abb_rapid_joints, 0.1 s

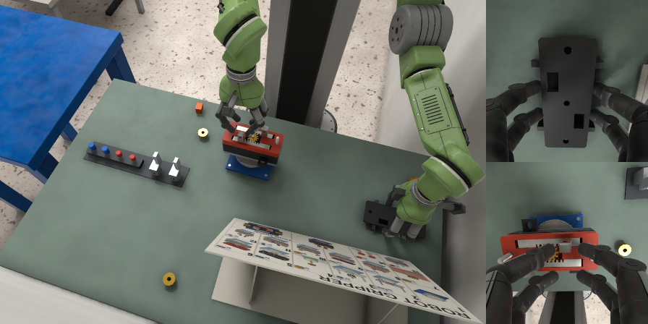R joints -19 -27 71 63 136 126 -114, 457 -66 941, 10 4 -99, -2 -100 -4, 24, tips 18 -20 146, 18 20 147, -18 19 146, -18 -19 146. L joints 18 9 35 44 146 107 -52, 530 343 822, 0 0 -100, 100 0 0, 55, tips 18 35 147, 18 -36 147, -18 -36 146, -18 35 147. Torso joints 797. Base. Camera 899 77 1603, -46 -15 -88, -30 95 -1
T_ROB_R: MoveAbsJ [-19.0,-26.6,71.0,62.5,136.2,125.5,-113.8], vmax, fine, tool0;
T_ROB_R: g_MoveTo 24.4;
T_ROB_R: Set_thumb [18.3,-20.4,146.1];
T_ROB_R: Set_index [18.4,20.1,146.7];
T_ROB_R: Set_middle [-18.4,19.0,146.1];
T_ROB_R: Set_ring [-18.4,-18.6,146.0];
T_ROB_L: MoveAbsJ [17.9,8.7,35.1,44.5,145.9,107.1,-52.1], vmax, fine, tool0;
T_ROB_L: g_MoveTo 55.3;
T_ROB_L: Set_thumb [18.5,35.3,147.0];
T_ROB_L: Set_index [18.4,-36.0,147.0];
T_ROB_L: Set_middle [-18.4,-35.8,146.5];
T_ROB_L: Set_ring [-18.4,35.5,146.5];
Set_torso [796.8];
Set_base [0.0,0.0,0.0];

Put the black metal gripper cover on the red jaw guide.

T_ROB_R: MoveAbsJ [-15.6,-24.1,73.9,58.7,133.7,129.9,-118.1], vmax, fine, tool0;
T_ROB_R: g_MoveTo 40.9;
T_ROB_R: Set_thumb [18.3,-28.8,147.1];
T_ROB_R: Set_index [18.4,28.9,146.7];
T_ROB_R: Set_middle [-18.4,27.6,146.8];
T_ROB_R: Set_ring [-18.4,-28.8,146.9];
T_ROB_L: MoveAbsJ [17.9,8.7,35.1,44.4,146.0,107.0,-52.1], vmax, fine, tool0;
T_ROB_L: g_MoveTo 37.9;
T_ROB_L: Set_thumb [18.5,17.4,141.9];
T_ROB_L: Set_index [18.4,-10.2,140.0];
T_ROB_L: Set_middle [-18.4,-8.9,139.5];
T_ROB_L: Set_ring [-18.4,9.0,139.5];
